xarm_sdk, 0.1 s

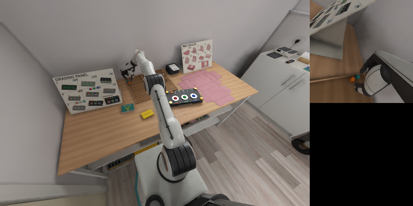R 899 33 71, 12 -3 -99, 61 79 5, 23, tips 21 35 177, 21 98 178, 9 61 105, -14 57 94, -30 56 84. Base. Camera 13 126 731, 57 -25 -78, -40 -92 0
arm.set_servo_cartesian([899.5, 32.9, 70.6, 177.3, 6.5, 142.4])
arm.set_gripper_position(145)
arm.move_thumb(21.1, 35.2, 177.1)
arm.move_index(21.4, 98.1, 178.1)
arm.move_middle(9.2, 61.3, 105.0)
arm.move_ring(-13.6, 56.9, 94.0)
arm.move_little(-30.1, 55.6, 84.3)
base.move(0.0, 0.0, 0.0)

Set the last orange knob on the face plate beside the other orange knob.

arm.set_servo_cartesian([898.2, 35.1, 63.0, 177.6, 6.5, 142.4])
arm.set_gripper_position(90)
arm.move_thumb(21.1, 42.2, 177.1)
arm.move_index(21.4, 93.1, 178.1)
arm.move_middle(9.1, 61.4, 105.1)
arm.move_ring(-13.7, 57.0, 94.0)
arm.move_little(-29.9, 55.5, 84.2)
base.move(0.0, 0.1, 0.0)
